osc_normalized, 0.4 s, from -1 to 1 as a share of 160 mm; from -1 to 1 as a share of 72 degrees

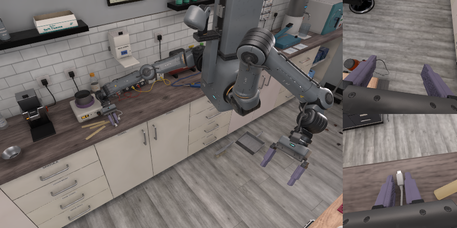R 628 -286 20, -20 61 -76, 95 30 -1, 23. L 121 582 387, 62 27 -74, 26 -96 -14, 94. Base. Camera 601 893 1047, -23 -72 -65, -95 32 -2

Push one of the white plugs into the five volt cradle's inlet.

[0.000, 0.000, 0.000, 0.000, 0.000, 0.000, 1.00, 0.000, 0.000, 0.000, 0.000, 0.000, 0.000, -1.00, 0.000, 0.000, 0.000]
